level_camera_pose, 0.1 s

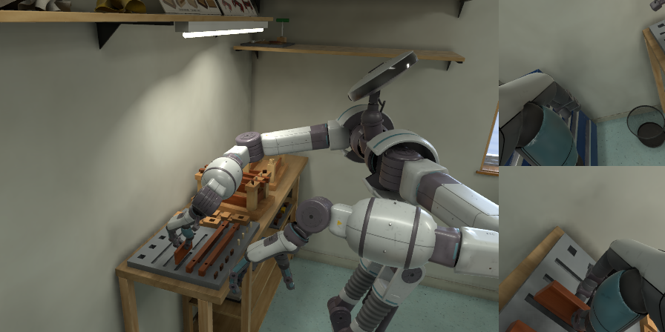R -236 820 1233, 6 98 20, -95 0 32, 6, tips 21 45 152, 29 71 155, 6 72 154. L 52 654 809, 0 100 0, 100 0 2, 119, tips 22 14 152, 30 -130 154, 6 -130 154. Base. Camera 920, 1 37 93, 100 -2 0
R441705558506598520405500532006t500500500i500500500m500500500 L513664452500600500600500502119t500500500i500500500m500500500 B500500500

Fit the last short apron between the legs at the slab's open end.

R445698570506598520403500525000t503522492i500483493m501492497 L513663452500600500600500502119
